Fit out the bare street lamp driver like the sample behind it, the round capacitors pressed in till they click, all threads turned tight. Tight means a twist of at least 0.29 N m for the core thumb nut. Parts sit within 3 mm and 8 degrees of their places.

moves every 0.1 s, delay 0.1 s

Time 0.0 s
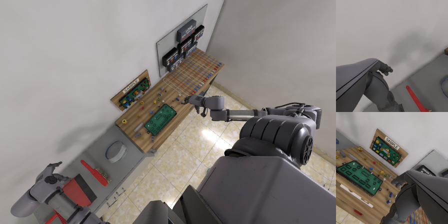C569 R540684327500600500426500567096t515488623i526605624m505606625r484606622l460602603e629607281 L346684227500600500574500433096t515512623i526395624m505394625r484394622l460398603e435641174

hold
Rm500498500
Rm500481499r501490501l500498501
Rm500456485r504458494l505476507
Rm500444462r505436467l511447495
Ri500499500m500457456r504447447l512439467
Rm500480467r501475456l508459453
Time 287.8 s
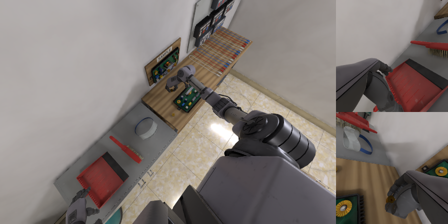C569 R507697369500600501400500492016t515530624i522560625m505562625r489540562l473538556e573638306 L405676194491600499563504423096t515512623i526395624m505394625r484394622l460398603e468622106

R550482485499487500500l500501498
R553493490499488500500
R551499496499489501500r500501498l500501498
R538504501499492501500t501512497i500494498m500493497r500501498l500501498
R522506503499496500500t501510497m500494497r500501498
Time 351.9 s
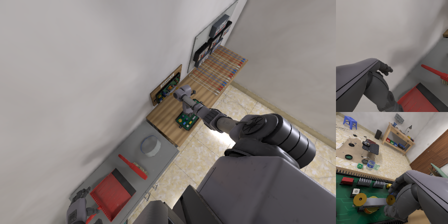C568 R544726338500600500532500405031t514524624i523570625m505570625r489540566l473538560e562645295 L404673198491600499563504422096t515512623i526395624m505394625r484394622l460398603e467620110

hold
hold
R500500500500502500500t501504500i500496500m500496500
R500500499500504500500t501505500i500495500m500495500
R500500500500506500500
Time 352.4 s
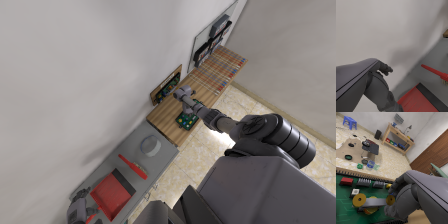C568 R544726338500600500531500405028t515525624i522568625m505568625r489540566l473538560e562645295 L404673198491600499563504422096t515512623i526395624m505394625r484394622l460398603e467620110

R500500500500508500500t500504500i500495500m500495500
R500500500500515500500t500504500i500495500m500495500
R501500500500525500500t500504500i500495500m500495500
R501500500500538501500t500501500i500499500m500499500
R500500500500551501500t501506499i500497499m500498499r500500499l500500499
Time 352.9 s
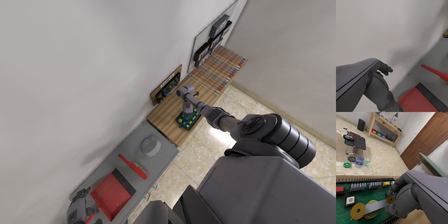C568 R544726338501600500501500400019t514529625i522563626m505562626r489540566l473538560e567644297 L404673198491600499563504422096t515512623i526395624m505394625r484394622l460398603e466620110

R500500500500558501500t502511497i500494498m500495498r500500497l500500497
R500500500500561501500t503515495i499492497m500493496
R500500500500562501500m500493497r500500497
R499500500500562501500t502515496i499490497m500492497r500500497l500500498
R499499500501560501500m500493498l500500498
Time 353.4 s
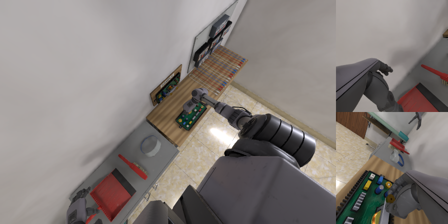C568 R544727338501600500414501449017t515531624i522563625m505561625r489540563l473538557e594638294 L404673198491600499563504422096t515512623i526395624m505394625r484394622l460398603e466619110

R499499500501556501500r500500497l500500498
R500500500501551501500r500500497l500500498
R500500500501547501500
R499500501501544501500t503515495r500501497l500501498
R499500501502543500500
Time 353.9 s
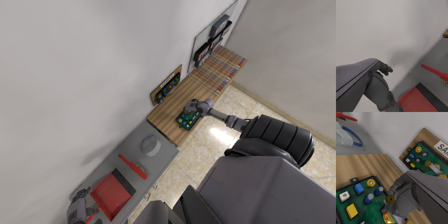C568 R544726338501600499408501540016t514530624i522562625m505561625r489540558l473538554e608636277 L404673198491600499563504422096t515512623i526395624m505394625r484394622l460398603e466620110

R499500501502542500500
R499500500502542500500r500501499l500501498
R499500501501544500500
R499500501501548499500
R499500501501551499500
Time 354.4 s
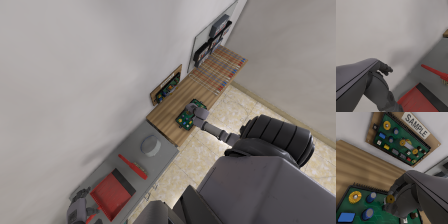C568 R544727338500600499455501589016t515530624i522562625m505560625r488542556l472539551e600643259 L404673198491600499563504422096t515512623i526395624m505394625r484394622l460398603e467620110

R499500501501555499500
R500500502501559499500
R500500502501560499500
R500499502501562499500
R500499501500561499500
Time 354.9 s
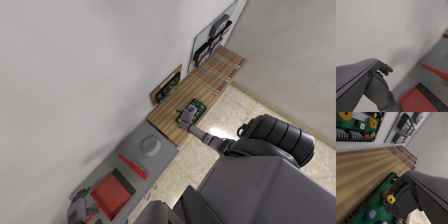C569 R544727338499600500561501580017t514529624i522561625m505560625r488542556l472539551e579651256 L404673198491600498563504422096t515512623i526395624m505394625r484394622l460398603e467620110

R500500501499562499500i499493498m500496498r500501500l500501500
R500500501499561499500
R500499501499561499500
R501499501499561499500
R501499501499558499500
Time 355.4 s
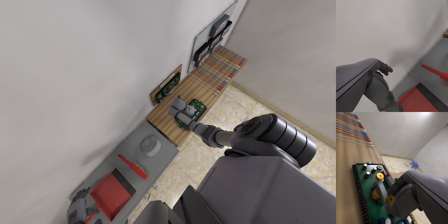C569 R544727338499600501598501481017t514530624i522562625m505561625r488543556l472540551e559652274 L404673198491600499563504422096t515512623i526395624m505394625r484394622l460398603e467620110

R501499501499537499500
R501499501499515500500
Rt505516496m500494498
hold
Rt504512497i499494498m500495498
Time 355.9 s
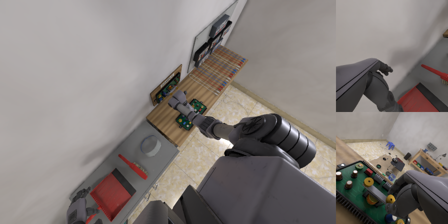C568 R544727338500600501581500441017t514530624i522562626m505561625r488543556l472540551e557648286 L404673198491600499563504422096t515512623i526395624m505394625r484394622l460398603e467620110

R501500501499498500500t501504499i500498499m500499499
R501500501500493500500t499500500i500500499m500501500
R501499502500480500500t499499500i500501500
R501500501500466500500m500501500
R499500501500452500500t500499499i500501500
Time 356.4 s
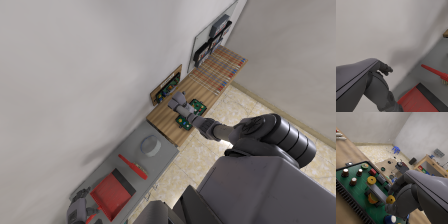C568 R544726338500600500590500457020t514528625i522563625m505563626r488543556l472540551e557649284 L404673198491600499563504422096t515512623i526395624m505394625r484394622l460398603e467620110

R499501500500443500500t500497499i500503500m500502499
R499501499500439500500t500494499i501506500m500507499r500499503l500499502
R499500499500439500500t501494500m500507500r500499505l500499504
R500500499501437500500t501498501m500504501r500499505l500499504
R499500499501437500500t501501501r500499505l500499505
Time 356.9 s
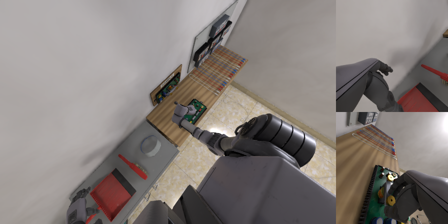C568 R544726339500600499583500555032t514522624i522569625m505569625r488542560l472539554e566653264 L404673198491600499563504422096t515512623i526395624m505394625r484394622l460398603e466620110

R500500499500438501500r500499505l500499504
R499500500500439501500t500502500r500498504l500499504
R500500499500438501500l500499502
R500500499500440501500
R500499500500446502500
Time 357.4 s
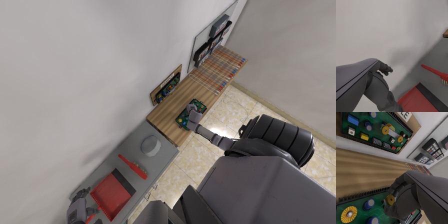C568 R544727338502600499488501599030t515524624i522569625m505569626r489540566l473538559e590647255 L404673198491600499563504422096t515512623i526395624m505394625r484394622l460398603e466620110

R500499500500453502500
R500499499500456502500
R500499500500458501500
R500500500499459501500
R500500500499457500500
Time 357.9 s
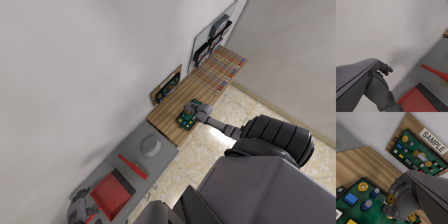C568 R544727338501600501418500558030t515524624i522569625m505569626r489540566l473538559e605640266 L404673198491600499563504422096t515512623i526395624m505394625r484394622l460398603e466620110

R500499500499454500500
R500499500498451501500
R499498500498448501500
R499498500498442501500
R499498500498439500500
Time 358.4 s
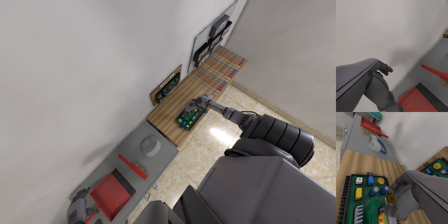C568 R544727338501600502403501474030t515524624i522569625m505569626r489540566l473538559e605635287 L404673198491600499563504422096t515512623i526395624m505394625r484394622l460398603e466620110

R499498500498439500500
R499499500498438500500
R499499500498438500500
R499499500499438499500
R499499500499438498500
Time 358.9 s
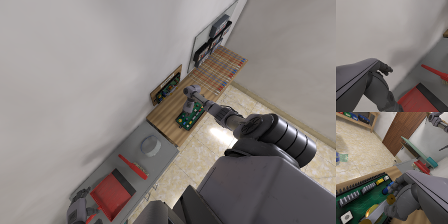C568 R545727338499600501480501402030t515524624i522569625m505569626r489540566l473538559e578642298 L404673198491600499563504422096t515512623i526395624m505394625r484394622l460398603e467620110

R498499499499455498500
R498499499499478499500
R501499500
hold
hold
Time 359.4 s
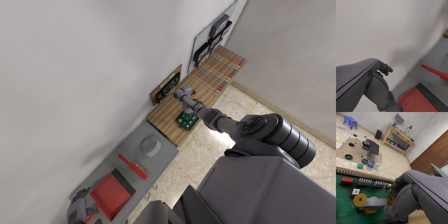C568 R545726338500600500532500405030t515524624i522569625m505569626r489540566l473538559e563645295 L404673198491600499563504422096t515512623i526395624m505394625r484394622l460398603e467620110

hold
hold
R500501499
hold
hold
hold
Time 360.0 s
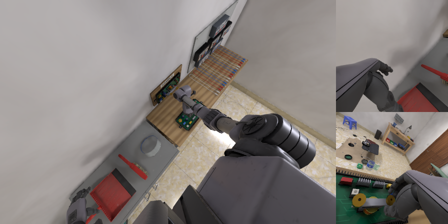C568 R544727338500600500532500405030t515524624i522569625m505569626r489540566l473538559e562645295 L404673198491600499563504422096t515512623i526395624m505394625r484394622l460398603e467620110

R500500500500502500500t500502500i500498500m500497500
R500500500500504500500t500505500i499495500m500494500
R500499500500506500500t500505500
R500499500500510500500t500505500i499494500m500494500
R500500500500519500500t501500500i499494500m500494500
R501500500500530500500t500499500i499494500m500494500
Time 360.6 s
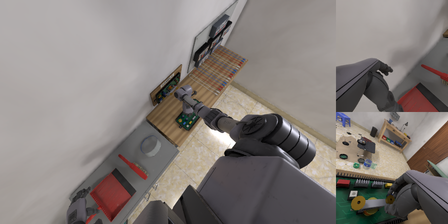C568 R544727338500600500523500403021t515528625i522564626m505563626r489540566l473538559e564644296 L404673198491600499563504422096t515512623i526395624m505394625r484394622l460398603e467620110

R501500500500544500500t500502499i500498499m500498499
R501500500501555500500t501509498i500498499m500497498
R500500501501560501500t502515496i500497498m500495496r500500497l500500498
R499500500500561501500t502516496i500494498m500491496
R499500501500562501500r500500497l500500497
